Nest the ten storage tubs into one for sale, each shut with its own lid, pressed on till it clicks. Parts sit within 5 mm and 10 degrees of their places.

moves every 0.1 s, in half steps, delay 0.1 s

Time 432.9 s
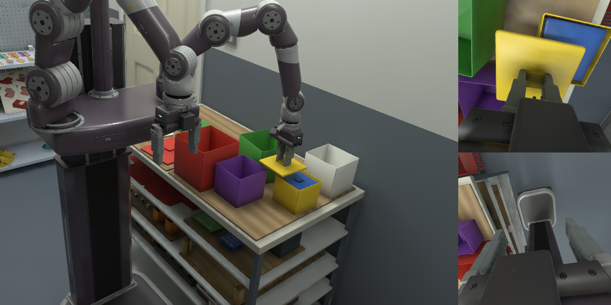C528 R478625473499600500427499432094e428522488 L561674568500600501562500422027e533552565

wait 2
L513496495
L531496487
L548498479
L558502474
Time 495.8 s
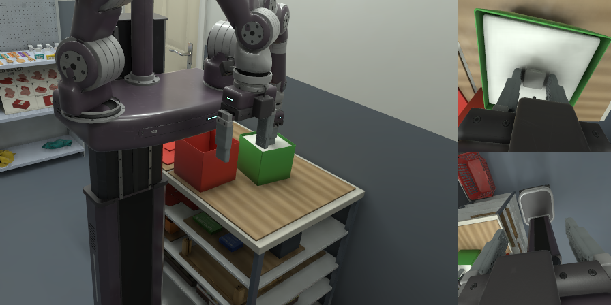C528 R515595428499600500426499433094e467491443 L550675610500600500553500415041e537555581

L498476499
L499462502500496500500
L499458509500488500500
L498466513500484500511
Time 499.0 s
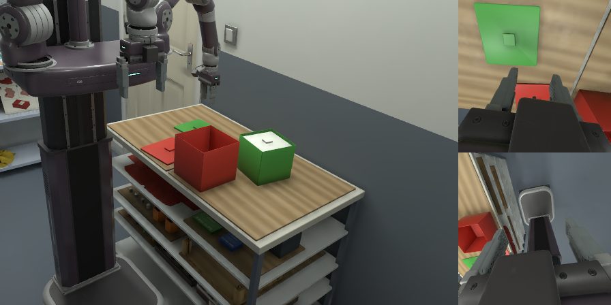C528 R452595498499600500426499432094e405491511 L486667684500600499564500423052e474549649

B468500500
B476499500
B485500500
hold
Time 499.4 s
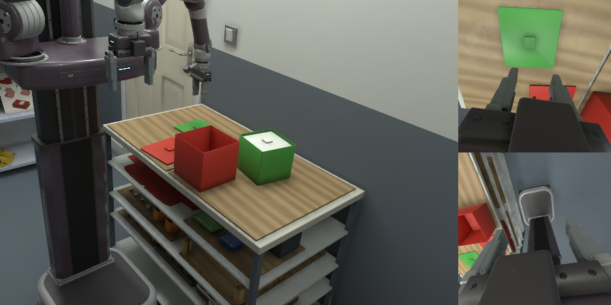C528 R443595508499600500426499432094e395491522 L477667694500600499564500423052e463549660

hold
hold
L500516500500498500500 B500500500
L497538508500494500500
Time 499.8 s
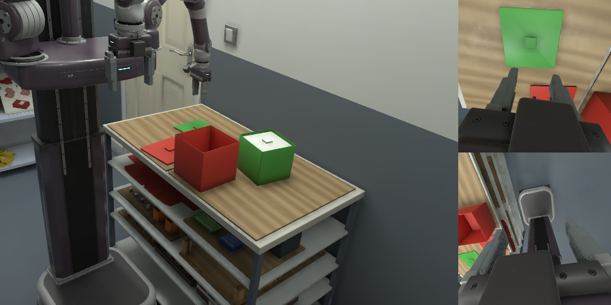C528 R444596507499600500426499432094e395491522 L478667693500600500564500423052e464549660

L495562514500490500500
L499578516501488498500
L500582514501488498500
L502572511503488499500
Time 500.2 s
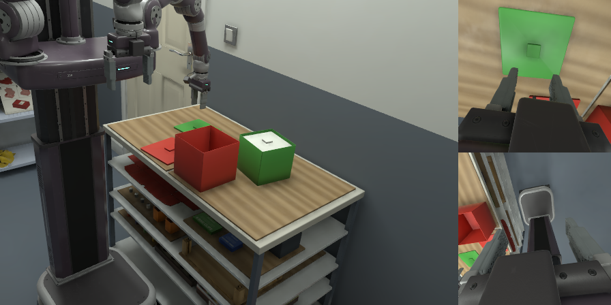C528 R443595508499600500426499432094e394491523 L477682696500600499570499428052e464562663

L502554508503490499500
L499534504
L499516502500498500500
hold
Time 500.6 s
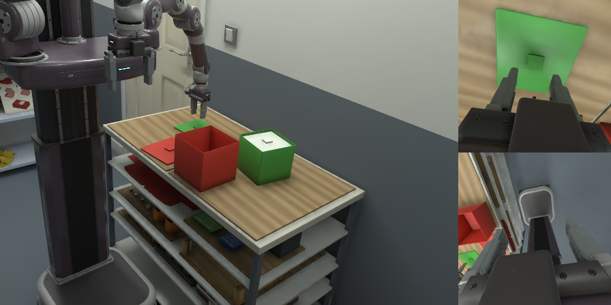C528 R443595508499600500426499432094e394491523 L478693698500600500573500432052e463576663

hold
hold
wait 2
L499512497
L501526496501500498500
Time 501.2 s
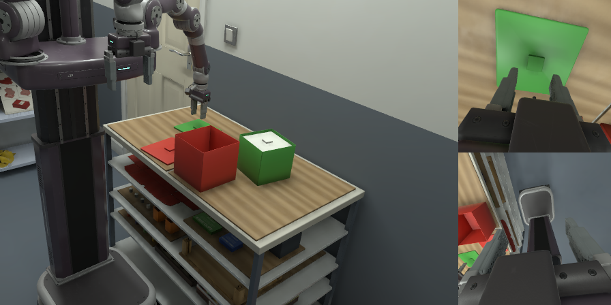C528 R443595508499600500426499432094e394491523 L478693698500600499574500432052e463577663

L501540496
L501546498
L499544497
L498534499
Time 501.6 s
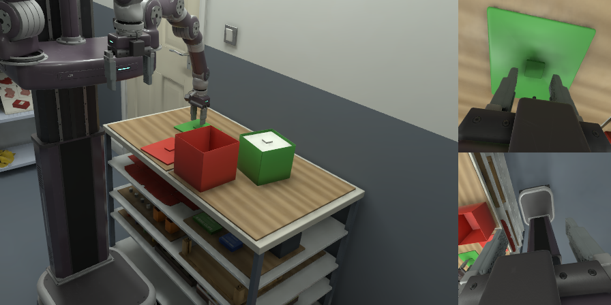C528 R443595508499600500426499432094e394491523 L478701698500600499574500432052e463586662

L498524499
L499516497
L499508497
hold
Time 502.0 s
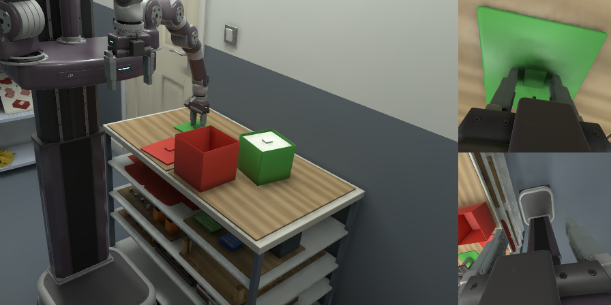C528 R443595508499600500426499432094e394491523 L478707698500600499574500432052e462593661

hold
L500498500502500501460
L500498500500500500460
L500498500500500500460
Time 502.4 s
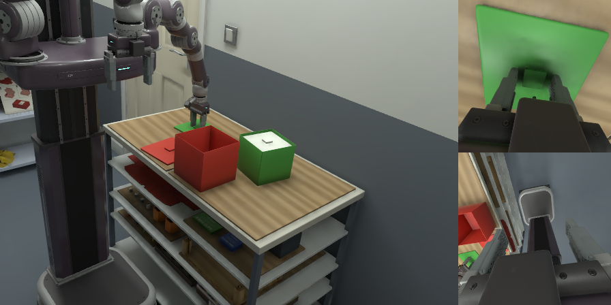C528 R443595508499600500426499432094e394491523 L478708698500600500574500432050e462593660

L498500499501500498490
L498498499501500498490
L498498499500500500490
hold
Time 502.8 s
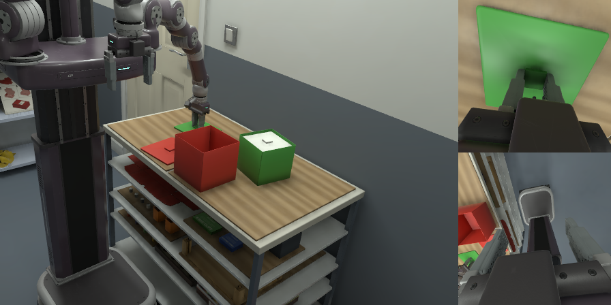C528 R443595508499600500426499432094e394491523 L478708698500600500574500433032e462593661

hold
L499498497
hold
hold
L499480497
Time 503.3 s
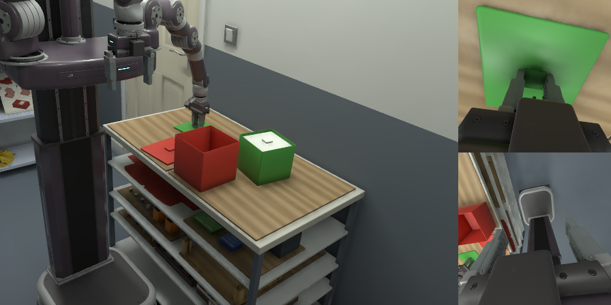C528 R443595508499600500426499432094e394491523 L478708698500600500574500432032e462593661

L502458497
L508432491
L520416482500502500500
L536410469498504499500
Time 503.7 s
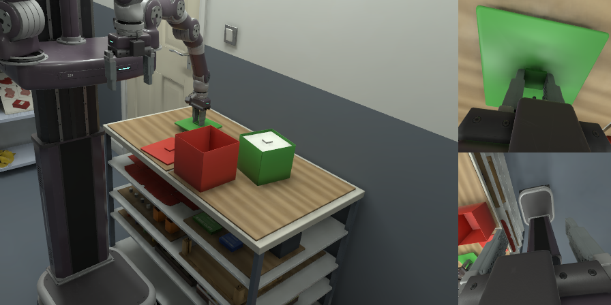C528 R443595508499600500426499432094e394491523 L479700697500600501574500432032e464584662

L551416457497506501500
L564430444499508502500
L571444434499508502500
L572456425498508499500
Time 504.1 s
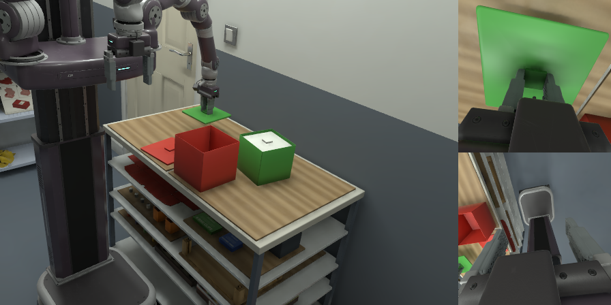C528 R443595508499600500426499432094e394491523 L489683689500600501571501429032e472565658

L571464420498510499500
L567468415498510499500
L563468410498510499500
L557470405497510501500
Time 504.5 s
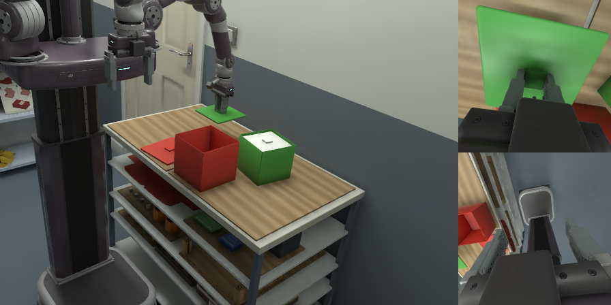C528 R443595508499600500426499432094e394491523 L507674671500600501565501424032e485553645

L552470405497510501500
L545470400498510499500
L539470399498510499500
L533470397498510499500
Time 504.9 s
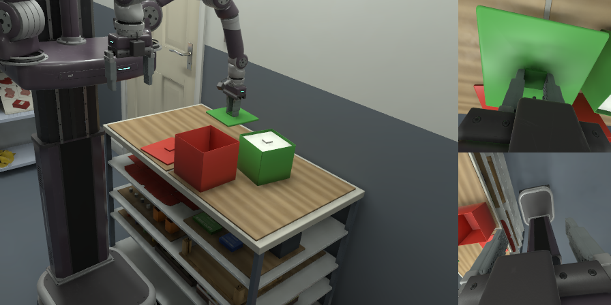C528 R443595508499600500426499432094e394491523 L517669654500600501560501420032e492548635

L528472398498510499500
L521474408499508502500
L515478421499506502500
L508484442498506499500
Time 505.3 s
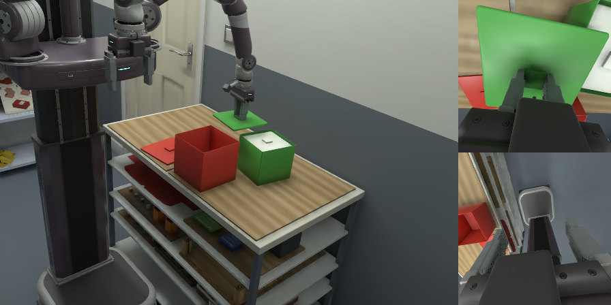C528 R443595507499600500426499432094e394491523 L523663633500600501555501416032e496542621

L504490462498504499500
L501494481
L499496494
hold
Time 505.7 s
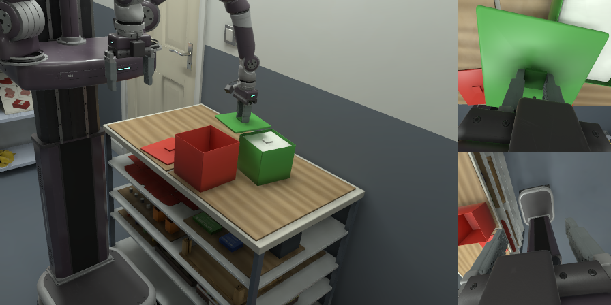C528 R443595507499600500426499432094e394491523 L525661624500600501552501415032e498540615

hold
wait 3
L496496502
hold
hold
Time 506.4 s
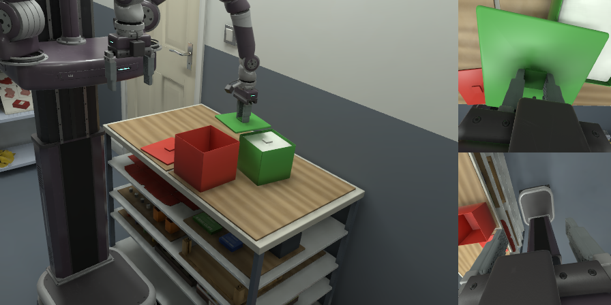C528 R443595507499600500426499432094e394491523 L525661624500600501552501415032e497539615

hold
L514498490
L531498480
L552500470
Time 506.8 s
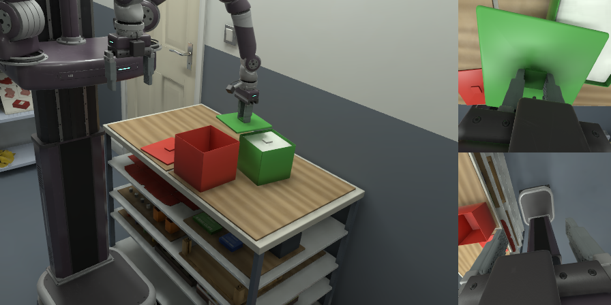C528 R443595508499600500426499432094e394491523 L528661622500600501552501415032e499541613

L570500460
L576506455
L574512458
L557520469
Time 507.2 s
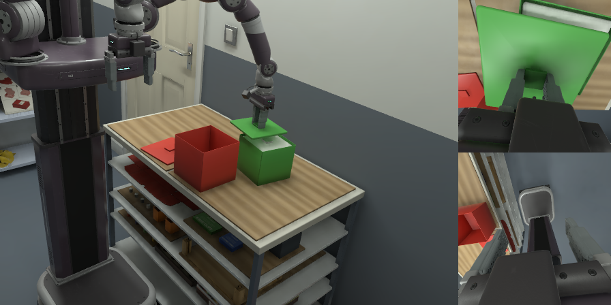C528 R444595507499600500426499432094e394491523 L542662615499600501552501415032e503546608

L536526479
L518526488
L506522494
L498518499
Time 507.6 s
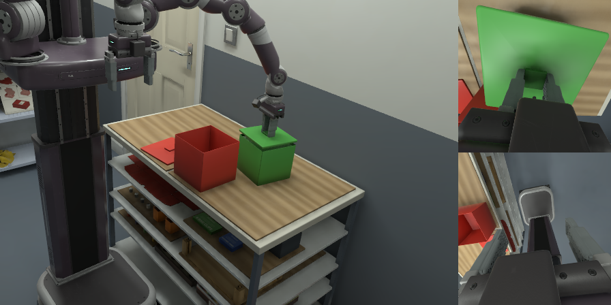C528 R444595507499600500426499432094e394491523 L550668611499600501553501415032e507555604

L497514501
L499510502
L499508502
L497504501
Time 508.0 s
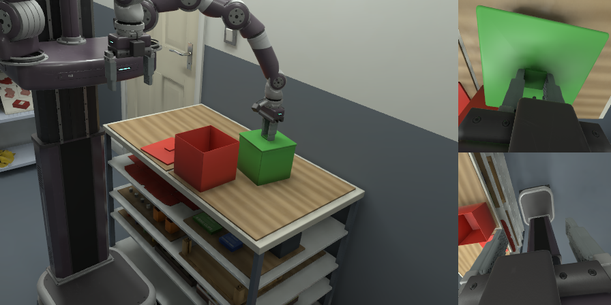C528 R443595507499600500426499432094e394491523 L550672611500600501552501415032e508559604

hold
hold
L497508501
L497516501
L497524501
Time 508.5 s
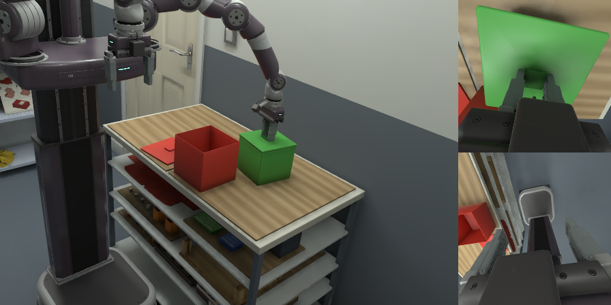C528 R443595507499600500426499432094e394491523 L550672611500600500552500415032e508560605

L497530501
L497530501
hold
hold
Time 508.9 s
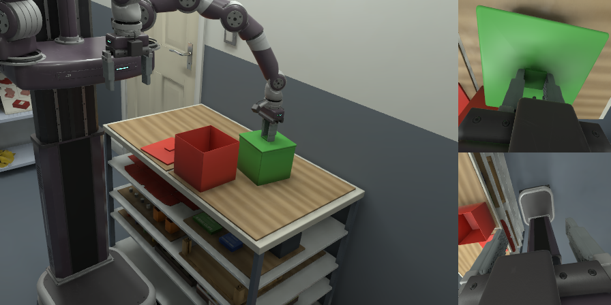C528 R442595507499600500426499432094e395491523 L550672611500600500552500415032e508561605

L497510501
L496488499
L494450498
L491408499500498500500
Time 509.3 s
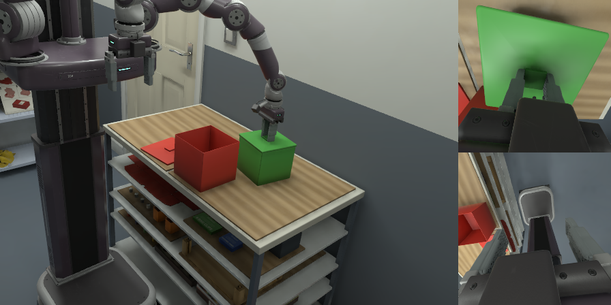C528 R445596508498600500426499432094e394491523 L550670611499600500552501415032e507557604

L488376497499496497500
L478366497499494497500
L479368495501494498500
L482378495501492498500
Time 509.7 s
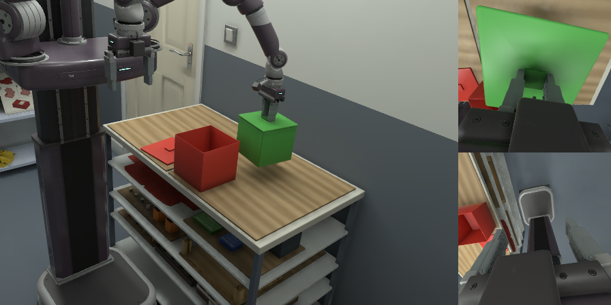C528 R443595507499600500426499432094e394491523 L547648610500600500555500417032e503540604

L483394496500492500500
L487408498500494500500
L488430499
L491448499499498497500
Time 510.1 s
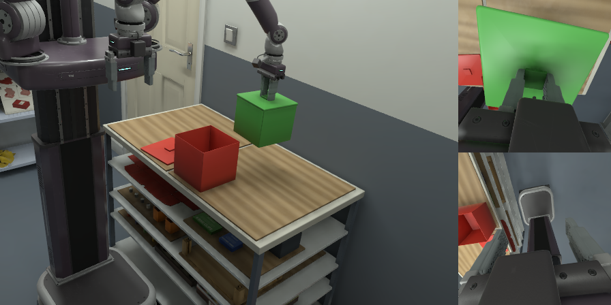C528 R444595507499600500426499432094e394491523 L544629609499600501559501419032e496524603

L491468499
L496482499
hold
hold
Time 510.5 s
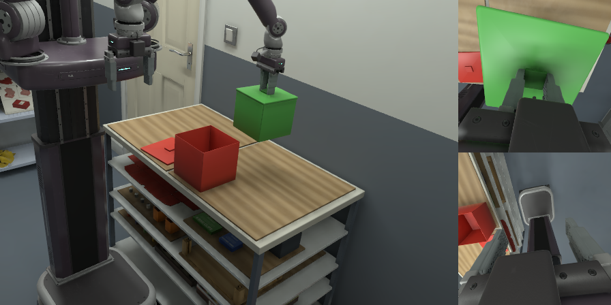C528 R444595507499600500426499432094e394491523 L544625609500600500560500420032e493520602

hold
B499498500
B495491500
B489478500
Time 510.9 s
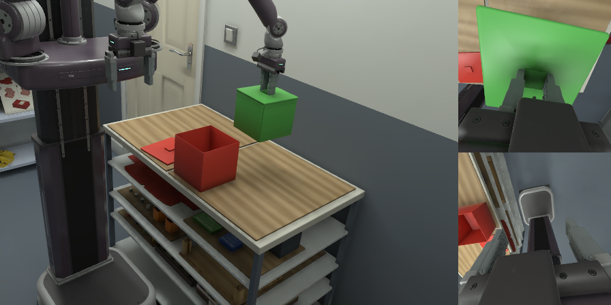C528 R443596507498600500426499432094e392491522 L543626609500600500560500420032e491519602

B483465499
B479455499
B476449499
B475446500
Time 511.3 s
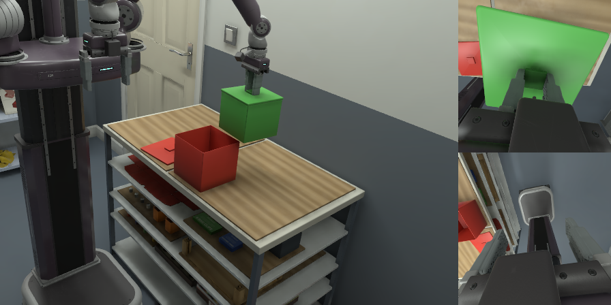C528 R426595502499600500426499433094e379490518 L526625604500600500560500420032e478518598

L502494501 B476449500
B479455499
B483465499
B489477500
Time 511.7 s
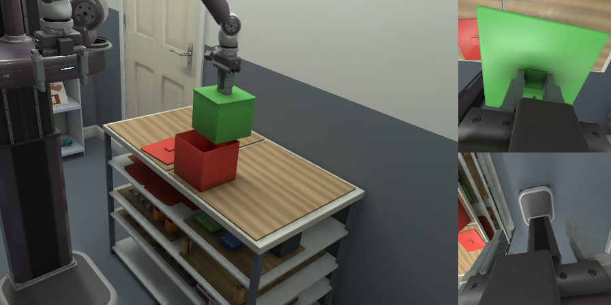C528 R403595495499600500426499433094e356491511 L503625596500600500560500420032e456520591

hold
hold
hold
hold
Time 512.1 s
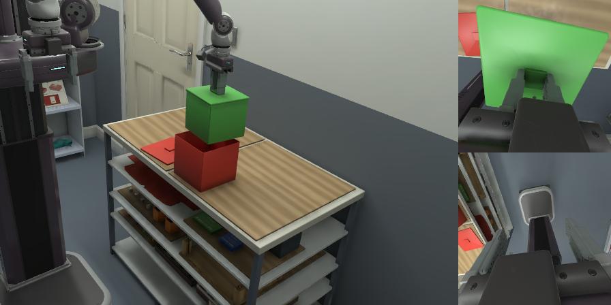C528 R399595494499600500426499433094e350491509 L500625595500600500560500420032e449520589

hold
hold
L489486498
hold
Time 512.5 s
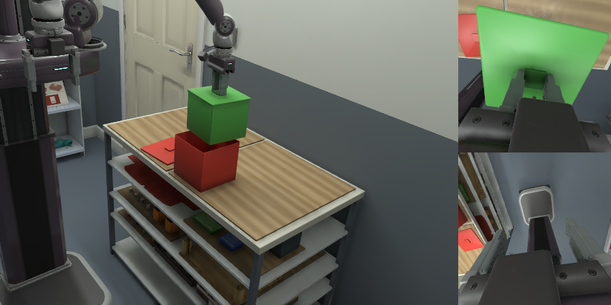C528 R399595494499600500426499433094e350491509 L500625595500600500560500420032e449520589

hold
L501492503
hold
L482488502
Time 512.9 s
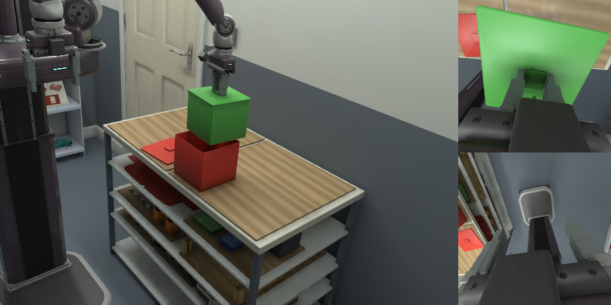C528 R400596494499600500426499433094e350491509 L501626596500600500560500420032e450520589

R493498500 L462488506500498500500
L438488514500496500500
L419490520500496500500
L404490524501494503500
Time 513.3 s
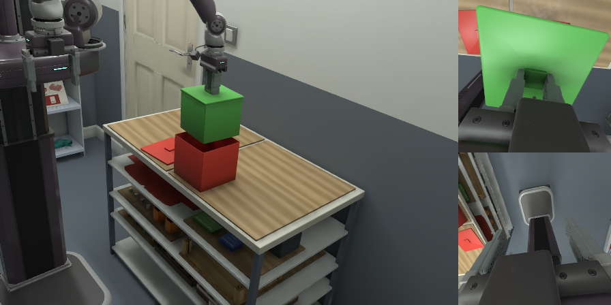C528 R400595494499600500426499433094e350491509 L489626598502600500561499421032e443515590

L396490526499494504500
L393490527501494503500
L393492527501494503500
L401492525499494504500
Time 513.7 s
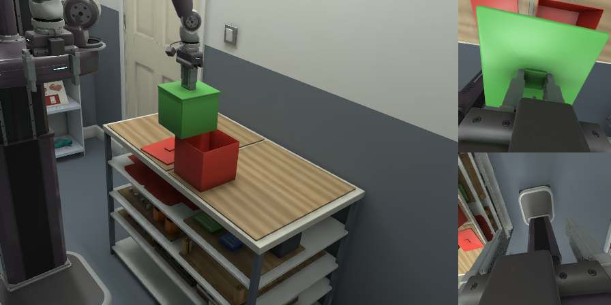C528 R400595494499600500426499433094e350491509 L470625603501600501564500424032e435509593

L416492521498496503500
L438492516499496502500
L456492511
L475490505
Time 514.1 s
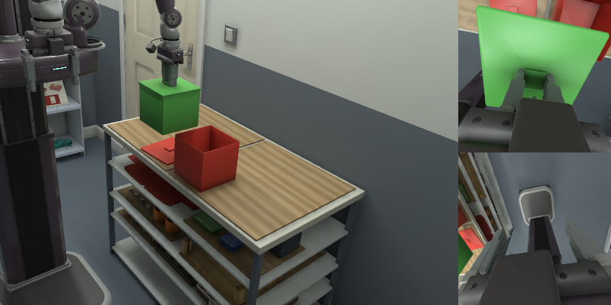C528 R399595494499600500426499433094e350491509 L455625607500600500567500426032e426505595

hold
hold
hold
hold
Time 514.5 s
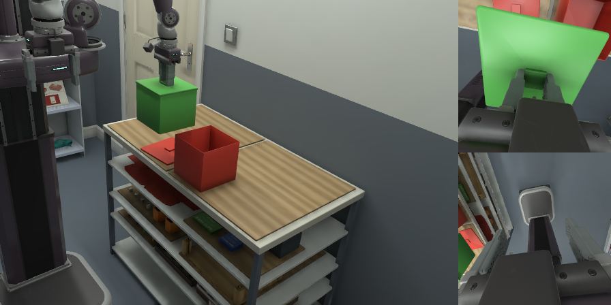C528 R400595494499600500426499433094e350491509 L453625607500600500567500426032e425505596

L513490495
L532486488
L554484481
L570482475
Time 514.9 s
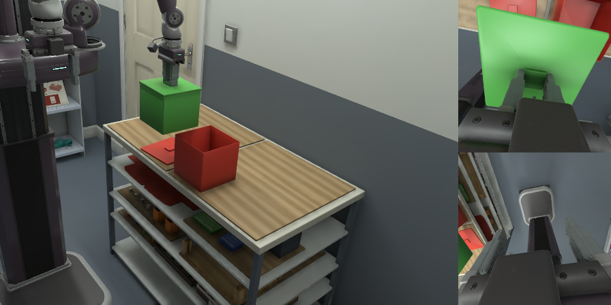C528 R399595494499600500426499433094e350491509 L458625606499600500567501426032e427505595

L577482472
L579482472
L579482472
L578486473501500496500
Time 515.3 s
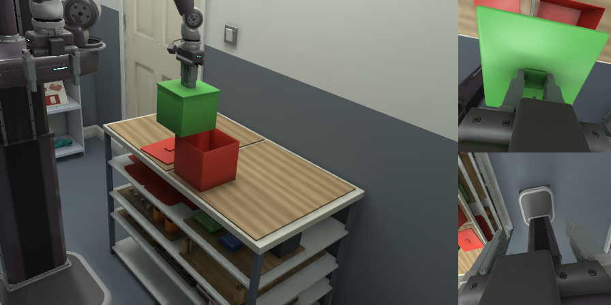C528 R400596494499600500426499433094e350491509 L475623600498600500567501426032e434508592

L573496474
L567506475
L547516484
L526526491
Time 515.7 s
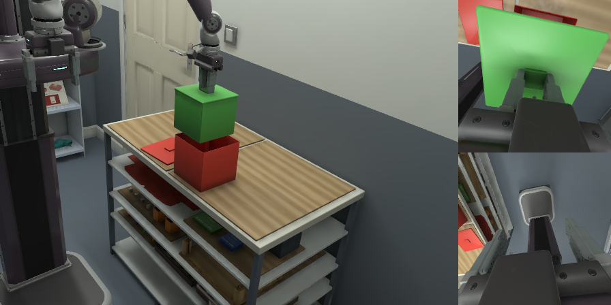C528 R400595494499600500426499433094e350491509 L491625595499600500567500426032e444514589

L507526497
R493498500 L497522501
L494518501
L496520499
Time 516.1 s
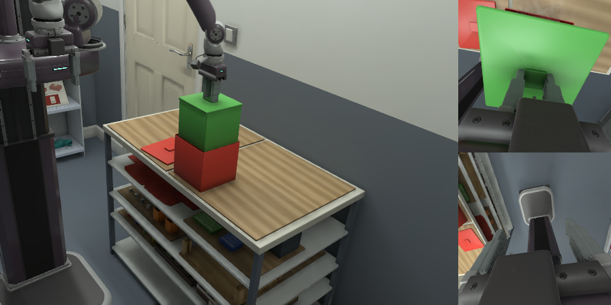C528 R400595494499600500426499433094e350491509 L493633594500600500567500426032e448520589

L497528501
L497538501
L496552499
L497566501
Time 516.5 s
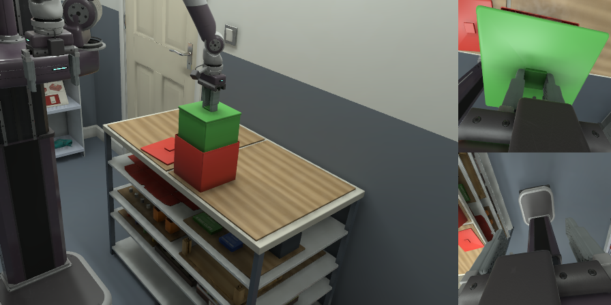C528 R400596494499600500426499433094e350491509 L494642594500600500567500426032e452526589

L494574501
L494570501
L496558499
L496544499
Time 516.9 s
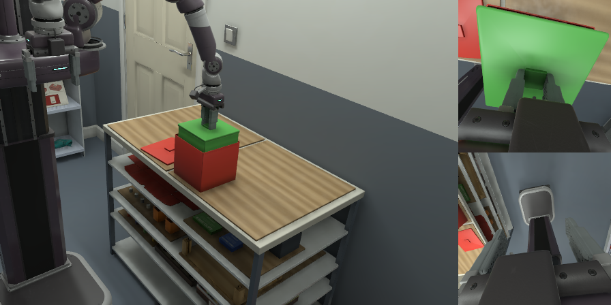C528 R400596494499600500426499433094e350491509 L494660594500600500567500426032e458540590

L496528499
L494518501
L494512501
L497510501
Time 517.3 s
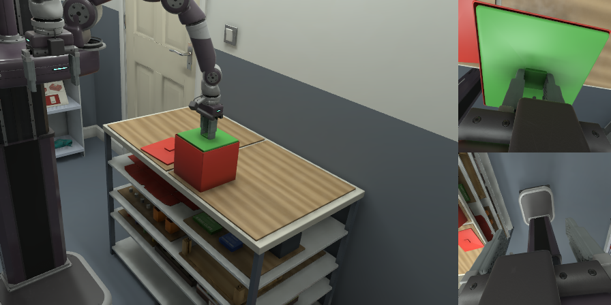C528 R400596494499600500426499433094e350491509 L493669594500600500567500426032e460549590

L498506499
L497502501
L496498499
L496492499
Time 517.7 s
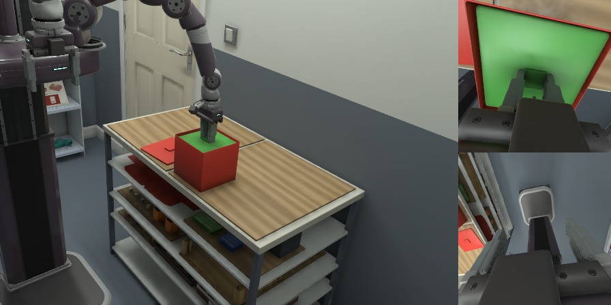C528 R400596494499600500426499433094e350491509 L494671594500600500567500426032e461552590

hold
hold
L497498501500500500511
hold
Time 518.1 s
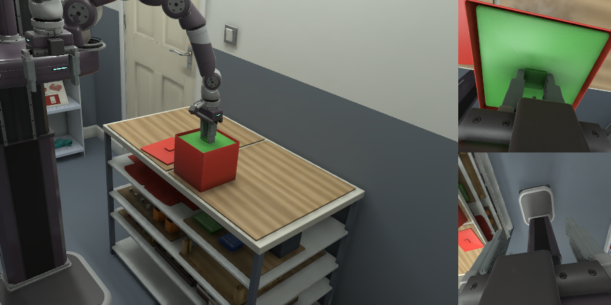C528 R400596494499600500426499433094e350491509 L493671594500600500567500426032e461552590

hold
hold
L496496499
L494480501
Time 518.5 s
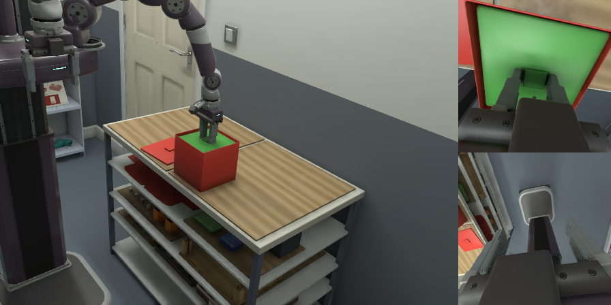C528 R400596494499600500426499433094e350491509 L494671594500600500567500426043e461552590

L491462506
L480450518501498498500
L468450534
L453464552500496500500
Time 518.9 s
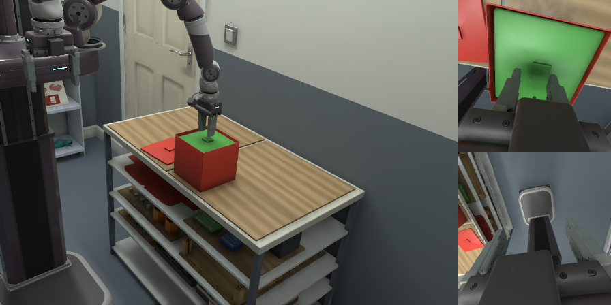C528 R400596494499600500426499433094e350491509 L491663597501600501567500426043e459545591

L437482568499494502510
L429500580499494502500
L424512584500494500500
L422520583502494501500
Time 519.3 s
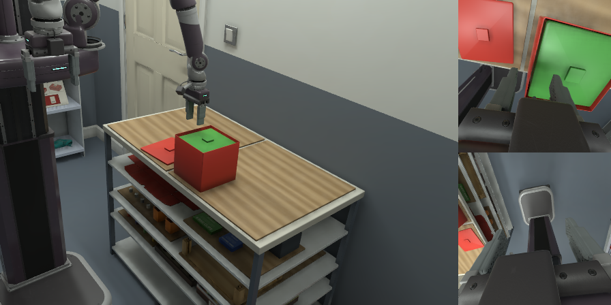C528 R400596494499600500426499433094e351491509 L476661614501600500571499429053e452539605

L425524582502492501500
L427536579
L434552573502494501500
L444572561502494501500
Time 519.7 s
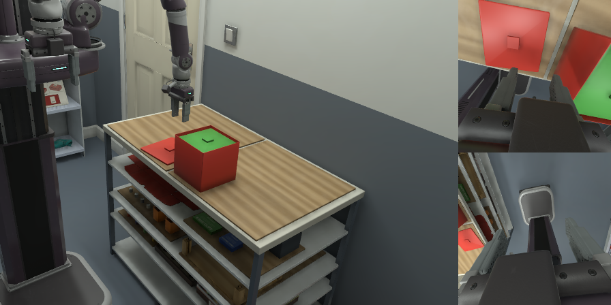C528 R399595494499600500426499433094e350491509 L461670630500600500574500433053e445545620

L455584549
L470586533501498498500
L483578518501498498500
L490558508
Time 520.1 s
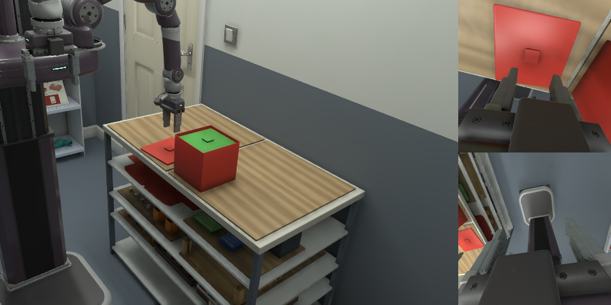C528 R399595494499600500426499433094e350491509 L454687638500600499575499434053e443562628

L494538501
L497518501
hold
hold
